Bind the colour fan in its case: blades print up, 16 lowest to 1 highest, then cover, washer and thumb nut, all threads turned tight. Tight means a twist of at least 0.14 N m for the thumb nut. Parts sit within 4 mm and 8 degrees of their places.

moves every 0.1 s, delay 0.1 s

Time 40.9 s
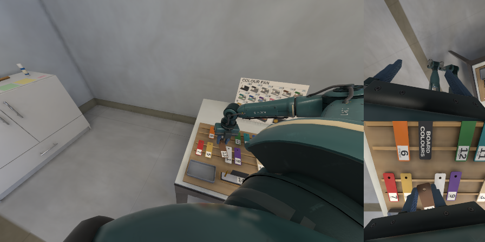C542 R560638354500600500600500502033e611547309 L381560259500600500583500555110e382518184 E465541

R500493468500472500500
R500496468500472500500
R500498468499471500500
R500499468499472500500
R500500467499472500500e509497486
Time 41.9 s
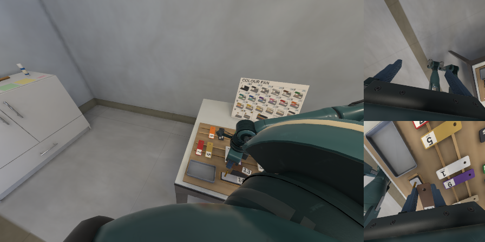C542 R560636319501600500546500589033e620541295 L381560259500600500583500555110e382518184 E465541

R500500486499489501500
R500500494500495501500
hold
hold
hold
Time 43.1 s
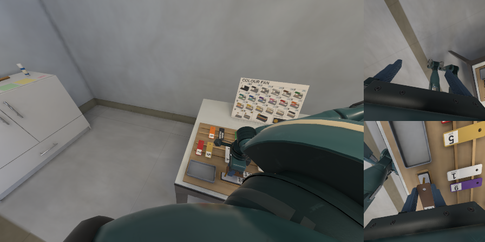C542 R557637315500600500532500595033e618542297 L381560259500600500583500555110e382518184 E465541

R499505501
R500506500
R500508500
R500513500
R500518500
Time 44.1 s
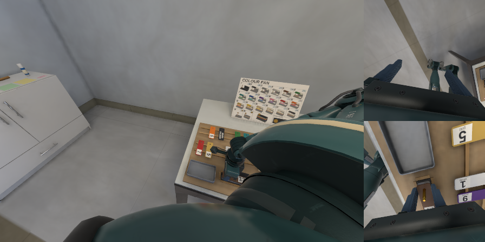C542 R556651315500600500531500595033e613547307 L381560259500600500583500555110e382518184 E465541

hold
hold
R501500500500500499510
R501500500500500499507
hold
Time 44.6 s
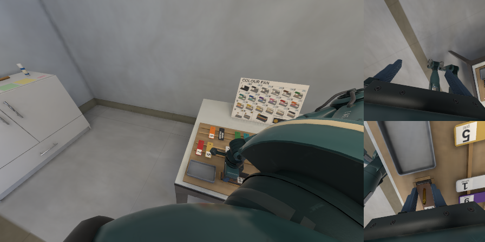C542 R556652315500600500531500595043e613548307 L381560259500600500583500555110e382518184 E465541

hold
R500494500
R500484500
R500472500
R499462501e515488476
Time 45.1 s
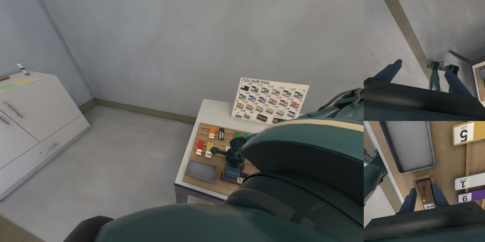C542 R556647315500600500531500595040e615545303 L381560259500600500583500555110e382518184 E465541

R504464509500503500500
R513476524500509500500
R521489537500517500500
R525497544500524500500
R525502545500527500500
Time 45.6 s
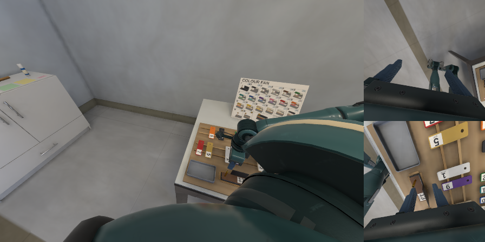C542 R563634327500600500548500588040e620541294 L381561259500600500583500555110e382518184 E465541

R525505544500528500500
R525507544500529500500
R525509544500529499500
R524509545501529499500
R524510544501528500500
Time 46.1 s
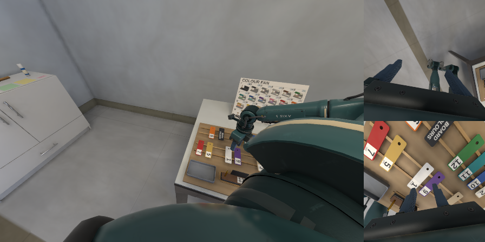C542 R577638351500600499586500550040e616544301 L381561259500600500583500555110e382518184 E465541

R525510543501528500500
R525510544500528499500
R524510543500528499500
R522509540501528499500
R519507533501526499500
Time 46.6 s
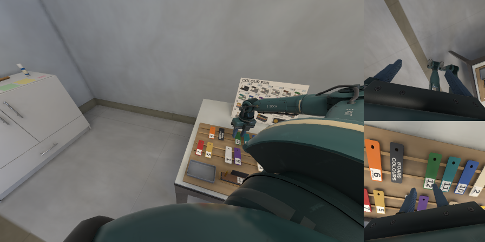C542 R590643374499600499600501499040e608550314 L381561259500600500583500555110e382518184 E465541

R515506525501522499500
R510504516501515499500
R505502509501508500500
R503501503500503500500
hold
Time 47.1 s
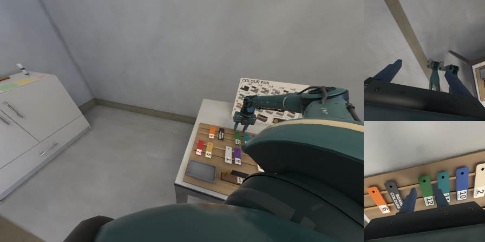C542 R595645384499600500595501469040e603553319 L381561259500600500583500555110e382518184 E465541

R500500500
hold
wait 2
R501506502
R501513504e491504507
R501518504e488505509
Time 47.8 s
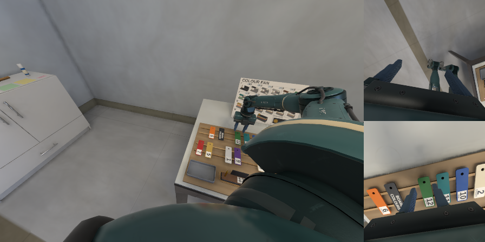C542 R596647385500600500595500469040e601554321 L381561259500600500583500555110e382518184 E465541

R501517504
R501512501
R501506500
hold
hold
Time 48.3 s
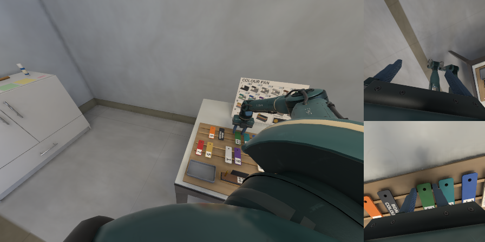C542 R596653386500600500595500469040e598556323 L381560259500600500583500555110e382518184 E465541

R499500500500500500490
hold
R500500500
hold
hold
R500500500500500500496
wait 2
R500494499
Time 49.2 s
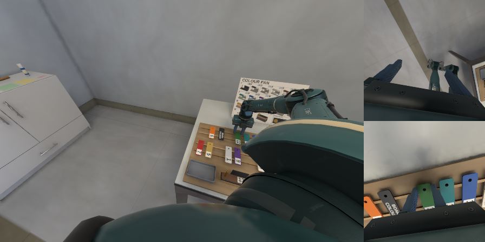C542 R596653386500600500595500469033e597556323 L381560259500600500583500555110e382518184 E465541

R499487497500499500500
R494478487500494500500
R488473476500488500500
R482472465500480500500
R479475458499474500500
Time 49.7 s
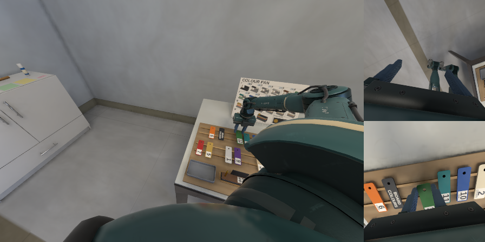C542 R593643379500600500598500482033e609549313 L381560259500600500583500555110e382518184 E465541

R477482454499472501500
R476488452499472501500
R475493451499471500500
R475497450499471500500
R475500450499472501500
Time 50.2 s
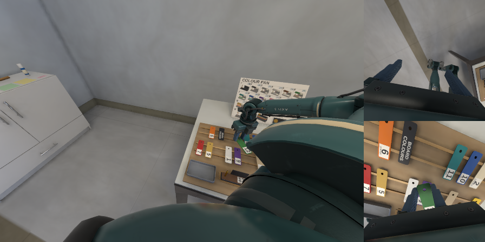C542 R580635354501600501594499535033e618543298 L381560259500600500583500555110e382518185 E465541

R475501450499472501500
R475501450499471500500e506498487
R475501451499471500500e504498491
R478500456499472501500e501496496
R481501460499473501500e499496500
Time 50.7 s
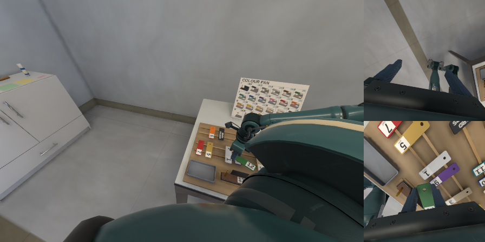C542 R566636327500600500563499578033e621541292 L381560259500600500583500555110e382518184 E465541

R484501468499477500500e499499503
R489500477499482500500e498501503
R494500487500488500500
R497500495500495500500
hold
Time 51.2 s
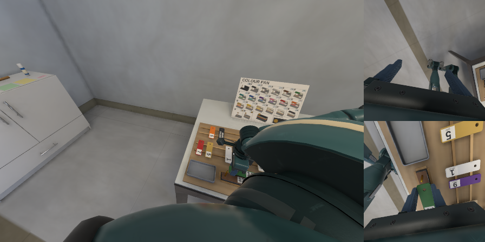C542 R560636314500600500533500595033e620540293 L381560259500600500583500555110e382518184 E465541

hold
R500500500500500500500
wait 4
R496502501
R492503502
R492504503
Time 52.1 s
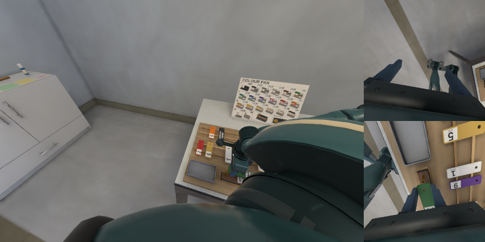C542 R559636314500600500532500595033e619541295 L381560259500600500583500555110e382518184 E465541

R493505503
R496505502500501500500
R498505500
R499506500
R500508500
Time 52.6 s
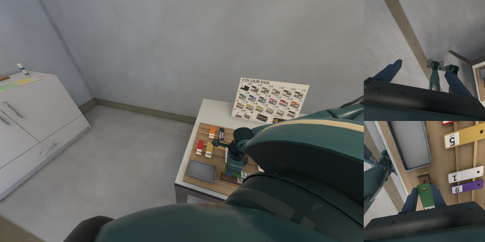C542 R556639315500600500533500594033e617543300 L381560259500600500583500555110e382518184 E465541

R501512500
R500516500
R500519500
R501519500
R501516500500499500500
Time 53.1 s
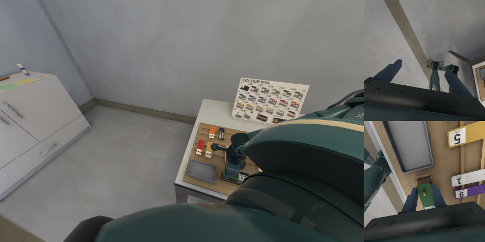C542 R556647315500600500533500594033e614546305 L381560259500600500583500555110e382518184 E465541

R500511499500498500500
R500506500
hold
hold
hold
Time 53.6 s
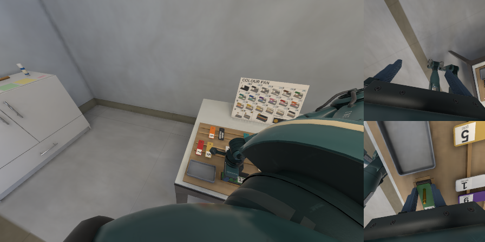C542 R556651315500600500531500595033e613547307 L381560259500600500583500555110e382518184 E465541

R500500500500500500510
R500500500500500500507
hold
hold
R500494500
R500485500
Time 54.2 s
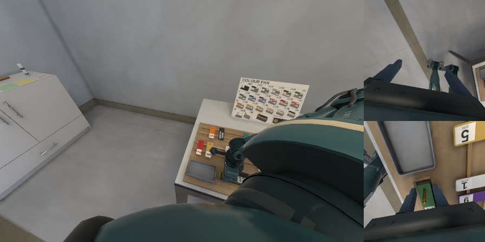C542 R556651315500600500531500595040e614547306 L381560259500600500583500555110e382518184 E465541

R500474500
R500464500
R507466508500503500500
R518477523500509500500e513491474
R528489536500517500500e509497479
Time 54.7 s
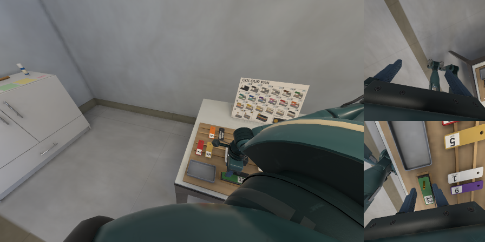C542 R558636318500600500535500594040e620541295 L381560259500600500583500555110e382518185 E465541

R532498541500523500500
R534503542500527500500
R534505542500529500500
R533507543500529499500
R534509543500528499500
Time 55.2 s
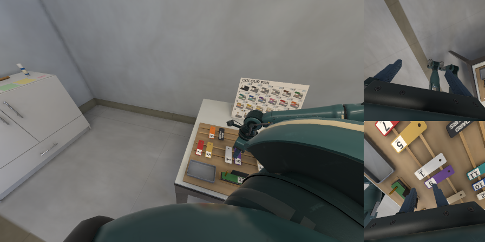C542 R576636340500600500574501568040e620542294 L381560259500600500583500555110e382518184 E465541

R534510542501528499500
R533510541501528500500
R533510542501529500500
R534510542500529499500
R532510539500528499500
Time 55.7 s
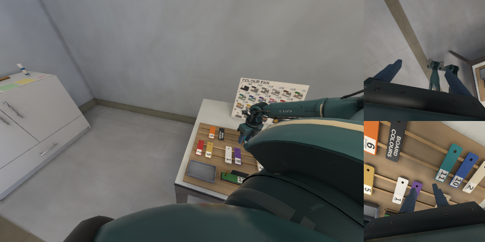C542 R594641363499600500598501520040e615545304 L381560259500600500583500555110e382518184 E465541

R529509536501528499500
R525507530501525499500
R519505523500521499500
R512504515500515499500
R506503508501508499500
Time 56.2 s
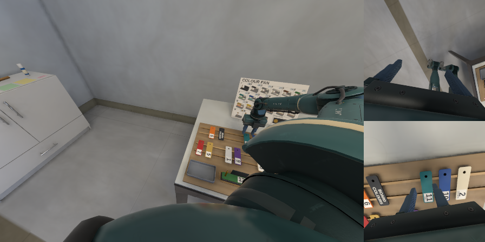C542 R607645379499600499596500474040e607551315 L381560259500600500583500555110e382518184 E465541

R503501503501503500500
R501500500500501500500
hold
hold
hold
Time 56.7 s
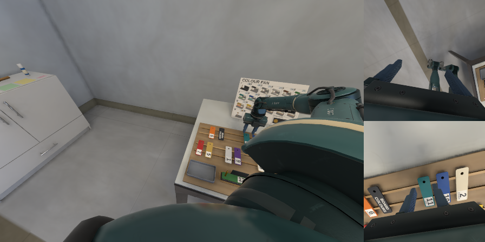C542 R608645380500600500595500469040e606551316 L381560259500600500583500555110e382518184 E465541

hold
R501506502
R502513504
R502517504
R501517503e489507509
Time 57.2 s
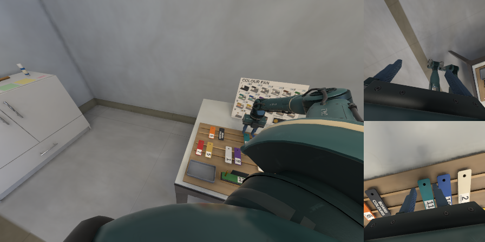C542 R609650381500600500595500469040e603554318 L381560259500600500583500555110e382518184 E465541

R501512502e491504507
R500505502
hold
hold
R500500500500500500490
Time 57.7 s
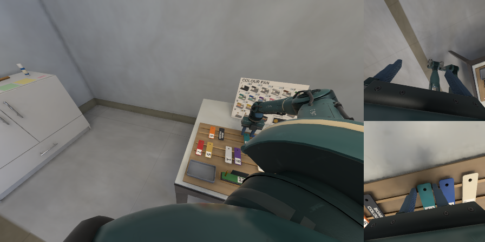C542 R609653382500600500595500469040e601555321 L381560259500600500583500555110e382518184 E465541

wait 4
R500500500500500500496
hold
hold
R500494499
R498487497500499500500
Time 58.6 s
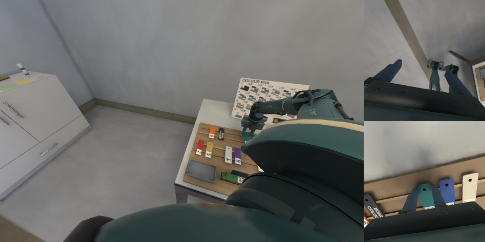C542 R609652382500600500595500469033e601555320 L381560259500600500583500555110e382518184 E465541

R491479488500494500500
R483474477500487500500
R476473467500480500500
R471475460499475501500
R468481455499472501500
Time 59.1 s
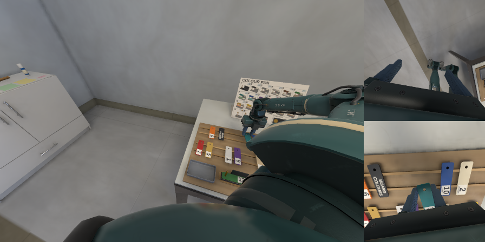C542 R599639369500600500600500497033e615546305 L381560259500600500583500555110e382518184 E465541

R467487454499471501500
R466493452499471500500
R466497453499472500500e510496479
R466500453499472501500
R466501453499471501500
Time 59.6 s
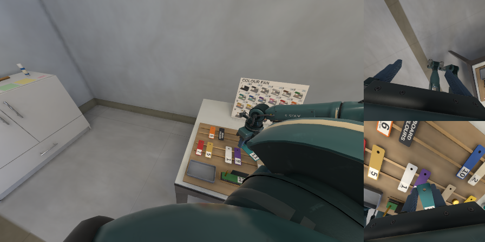C542 R581635343500600501587499549033e621542291 L381561259500600500583500555110e382518184 E465541

R466501452499471500500
R466501453499472501500
R470501458499472501500
R474501463499472500500e498503505
R480500471499476500500
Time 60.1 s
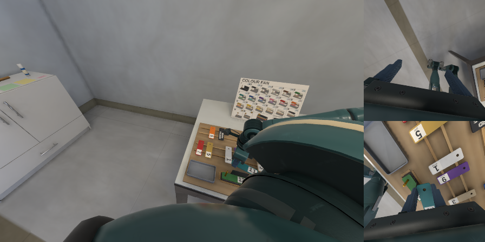C542 R564636320500600500550500587033e621540291 L381561259500600500583500555110e382518184 E465541

R485500480500482500500
R492500488500489500500
R496500495499495500500
hold
hold
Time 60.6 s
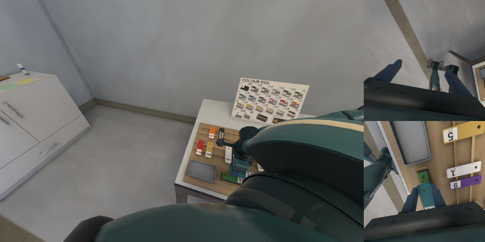C542 R560636314500600500532500595033e620541293 L381560259500600500583500555110e382518184 E465541

hold
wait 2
R496501501
R493503502
R492504503
R493505503500501500500
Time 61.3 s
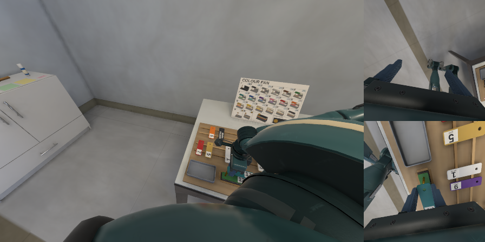C542 R558637314501600500532500595033e619542296 L381560259500600500583500555110e382518184 E465541

R496505501
R498505500
R500506500
R500508500
R500512500
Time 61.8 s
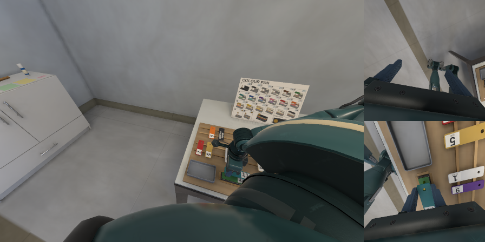C542 R556640315501600500533500594033e617544300 L381560259500600500583500555110e382518184 E465541

R500515500
R500517500
R501518500
R500515500500499501500
R500511499
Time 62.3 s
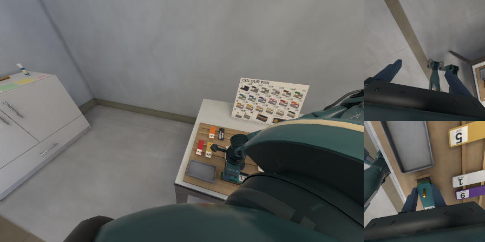C542 R556648315500600500533500594033e614546305 L381560259500600500583500555110e382518184 E465541

R500506499500499500500
hold
hold
R501500500500500500510
R501500500500500500507
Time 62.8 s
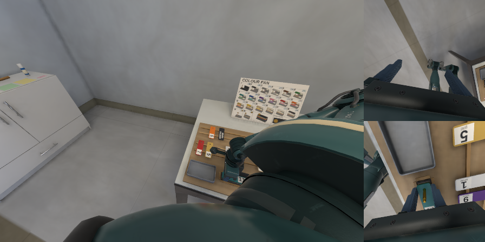C542 R556650315500600500532500595035e614547306 L381560259500600500583500555110e382518184 E465541

hold
hold
R499498501
R499490501
R500480500
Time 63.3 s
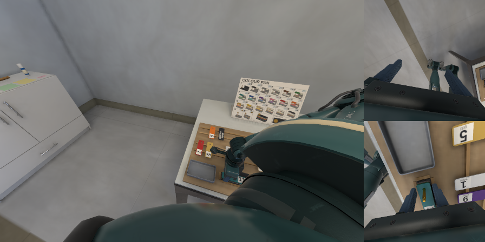C542 R556649315500600500532500595040e614546305 L381560259500600500583500555110e382518184 E465541

R500470500
R502465502500501500500
R515472514500506500500e514492470
R529484528500512499500e512494472
R538495537500520500500
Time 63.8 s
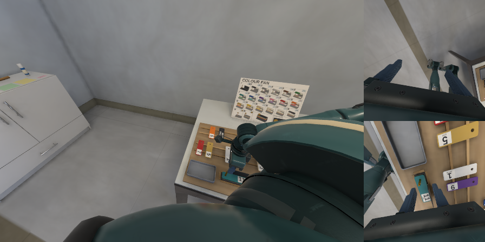C542 R563634321500600500541500591040e621541292 L381560259500600500583500555110e382518185 E465541

R542501540500526500500
R544505541500528499500
R542507540500528499500
R542509540500528500500e499506505
R543510541501529500500
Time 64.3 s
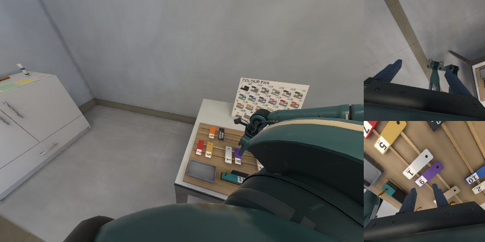C542 R586637343500600499581501559040e622541290 L381560259500600500583500555110e382518184 E465541

R542510540501528499500
R542510539500528499500
R542510540500529499500
R541510539501528499500
R537509535501528499500
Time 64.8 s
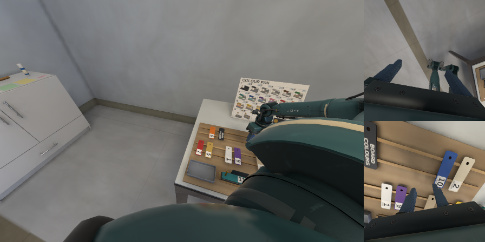C542 R609642365499600499600501509040e616545302 L381560259500600500583500555110e382518184 E465541

R533508530500527499500
R525506523500523499500
R518504517501518499500
R511503510501511499500
R505502504500506499500
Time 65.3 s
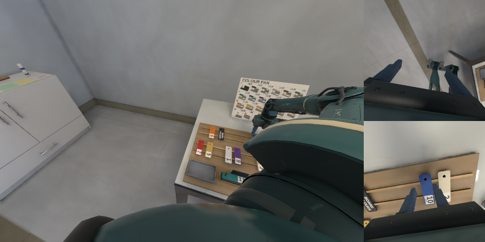C542 R621645376499600500596500471040e608550313 L381560259500600500583500555110e382518184 E465541

hold
R500500500
hold
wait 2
R501506503
R502512505
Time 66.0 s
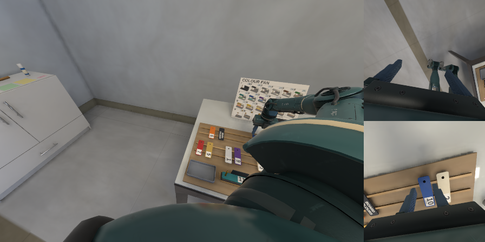C542 R621646377500600500595500469040e607551315 L381560259500600500583500555110e382518185 E465541

R502517504
R502517502
R501512502
R501506501
hold
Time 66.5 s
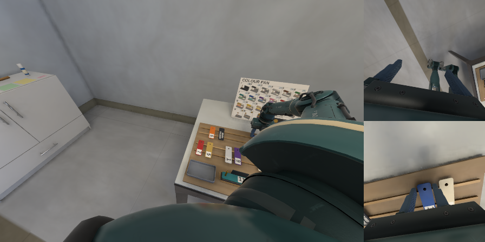C542 R622653378500600500595500469040e602556319 L381560259500600500583500555110e382518184 E465541

hold
R500500500500500500490
hold
hold
hold
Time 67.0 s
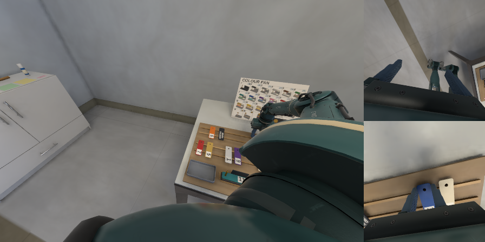C542 R622653378500600500595500469033e602556319 L381560259500600500583500555110e382518184 E465541

hold
R499500500500500500496
hold
R500500500
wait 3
R500494500
R498487497500499500500
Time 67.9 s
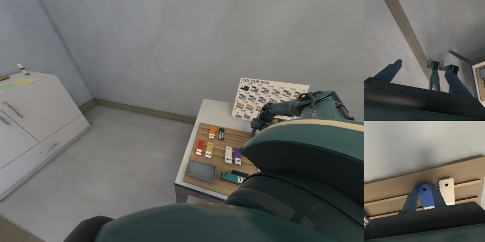C542 R622652378500600500595500469033e603555318 L381560259500600500583500555110e382518184 E465541

R489480488500494500500
R478476478500488501500
R470474470500481501500
R465475464500475501500e527487458
R460480459499472501500e522491461
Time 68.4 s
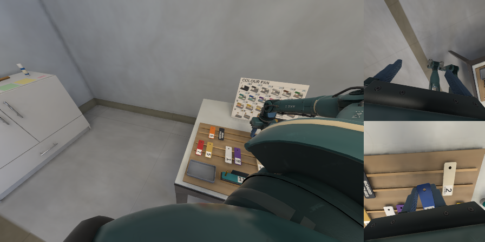C542 R610639365500600501600500496033e617545301 L381560259500600500583500555110e382518185 E465541

R458486456499472500500e516493467
R456492455499472500500e511492473
R455497454499471501500e508494479
R456499454499471501500
R456500454499471501500
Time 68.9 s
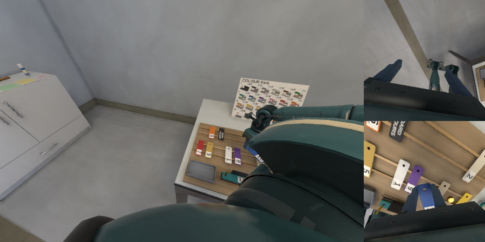C542 R586635342501600501588499548033e623542287 L381561259500600500583500555110e382518184 E465541

R457501454499472501500
R458501456499472500500e499499503
R462501461499471500500e498503507
R467501466499472500500
R475501474499476501500
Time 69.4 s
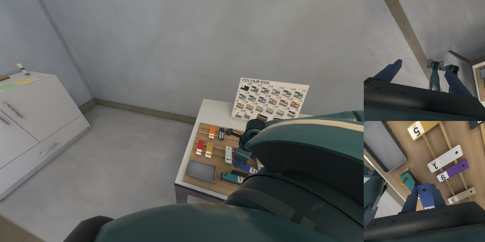C542 R565635320501600501551499586033e622541289 L381560259500600500583500555110e382518184 E465541

R482501481499481501500
R489500488500488500500
R495500494500494500500
hold
hold
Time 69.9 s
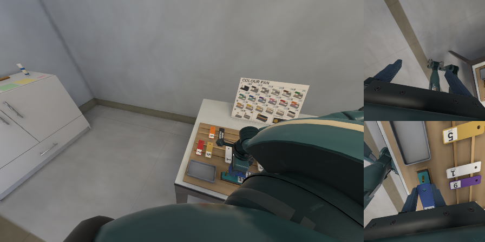C542 R560636314500600500532500595033e621541292 L381560259500600500583500555110e382518184 E465541

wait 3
R496501501
R492503503
R492504503
R493505502
R496505501
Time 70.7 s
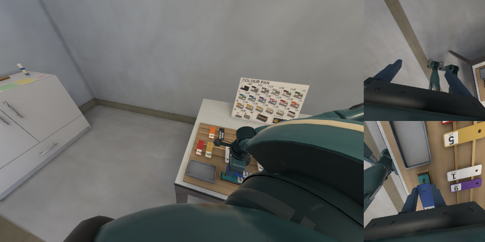C542 R557637315500600500532500595033e619543297 L381560259500600500583500555110e382518184 E465541

R498505501
R500506500
R500507500
R500511500
R500514500
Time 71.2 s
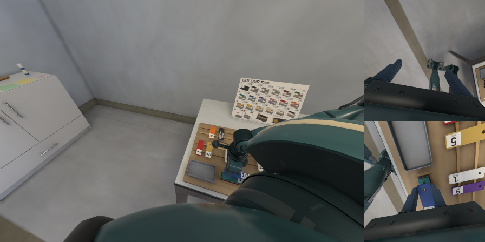C542 R556641315500600500532500595033e617544300 L381560259500600500583500555110e382518184 E465541

R500516500
R501516500
R500514500500499500500
R500510500
R500505499
